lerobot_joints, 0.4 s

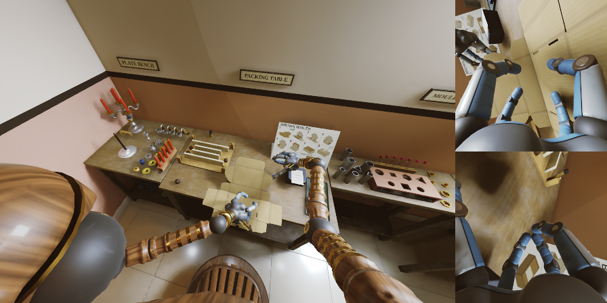R joints 10 30 0 56 56 -73 -18, 851 -151 892, 39 73 -55, 91 -22 35, 146, tips 0 -151 152, 15 0 179, 0 15 179, -15 0 179. L joints -79 -32 26 115 161 38 -94, 498 -7 854, 70 -42 -58, -72 -39 -58, 79, tips 0 57 178, 42 0 179, 0 -41 179, -71 13 178. Torso joints 512. Base. Camera 112 19 1754, 64 16 -75, 24 -97 0
{"right_j1.pos": 10.1, "right_j2.pos": 29.8, "right_j3.pos": 0.1, "right_j4.pos": 56.2, "right_j5.pos": 56.0, "right_j6.pos": -72.7, "right_j7.pos": -18.3, "right_grip.pos": 75, "right_thumb_x.pos": 0.0, "right_thumb_y.pos": -151.0, "right_thumb_z.pos": 152.4, "right_index_x.pos": 14.7, "right_index_y.pos": 0.1, "right_index_z.pos": 178.8, "right_middle_x.pos": 0.0, "right_middle_y.pos": 14.8, "right_middle_z.pos": 179.1, "right_ring_x.pos": -15.1, "right_ring_y.pos": 0.3, "right_ring_z.pos": 179.1, "left_j1.pos": -78.9, "left_j2.pos": -31.7, "left_j3.pos": 25.9, "left_j4.pos": 114.8, "left_j5.pos": 160.6, "left_j6.pos": 38.4, "left_j7.pos": -93.9, "left_grip.pos": 40, "left_thumb_x.pos": 0.0, "left_thumb_y.pos": 57.0, "left_thumb_z.pos": 178.3, "left_index_x.pos": 41.6, "left_index_y.pos": 0.3, "left_index_z.pos": 178.5, "left_middle_x.pos": 0.1, "left_middle_y.pos": -41.1, "left_middle_z.pos": 178.5, "left_ring_x.pos": -70.6, "left_ring_y.pos": 12.7, "left_ring_z.pos": 177.6, "t1.pos": 511.9, "forward.pos": 0.0, "left.pos": 0.0, "turn_left.pos": 0.0}

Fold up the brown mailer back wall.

{"right_j1.pos": 10.1, "right_j2.pos": 29.8, "right_j3.pos": 0.1, "right_j4.pos": 56.3, "right_j5.pos": 56.0, "right_j6.pos": -72.7, "right_j7.pos": -18.2, "right_grip.pos": 75, "right_thumb_x.pos": 0.0, "right_thumb_y.pos": -150.4, "right_thumb_z.pos": 152.3, "right_index_x.pos": 14.8, "right_index_y.pos": -0.3, "right_index_z.pos": 179.4, "right_middle_x.pos": 0.0, "right_middle_y.pos": 14.6, "right_middle_z.pos": 179.0, "right_ring_x.pos": -15.0, "right_ring_y.pos": 0.4, "right_ring_z.pos": 179.1, "left_j1.pos": -80.6, "left_j2.pos": -36.4, "left_j3.pos": 28.0, "left_j4.pos": 122.1, "left_j5.pos": 163.7, "left_j6.pos": 41.8, "left_j7.pos": -94.0, "left_grip.pos": 45, "left_thumb_x.pos": 0.0, "left_thumb_y.pos": 54.0, "left_thumb_z.pos": 178.3, "left_index_x.pos": 53.7, "left_index_y.pos": 0.3, "left_index_z.pos": 178.5, "left_middle_x.pos": 0.1, "left_middle_y.pos": -53.4, "left_middle_z.pos": 178.5, "left_ring_x.pos": -54.0, "left_ring_y.pos": -0.2, "left_ring_z.pos": 178.3, "t1.pos": 510.6, "forward.pos": -0.1, "left.pos": 0.0, "turn_left.pos": 0.0}
